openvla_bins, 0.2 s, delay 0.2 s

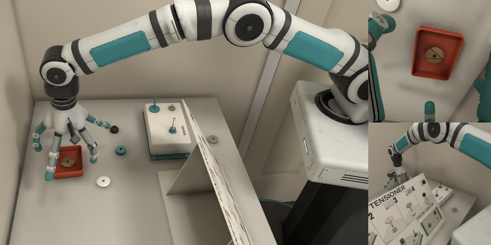R -301 64 917, -12 74 66, -88 -39 28, 138, tips 0 -75 147, 111 -36 131, 46 63 147, -45 63 147, -111 -36 131. Base. Camera 1550, 12 -74 -66

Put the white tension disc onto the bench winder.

135 131 127 135 90 94 180 128 131 128 128 128 128 125 124 128 131 124 128 128 128 128 128 128 128
